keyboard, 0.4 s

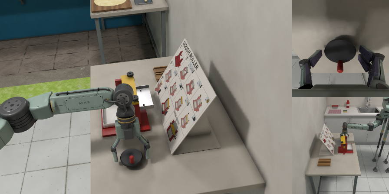R -100 862 737, 4 96 -29, 99 0 14, 102. Base. Camera 889, -3 62 78, 100 5 0

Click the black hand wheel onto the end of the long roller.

> x29
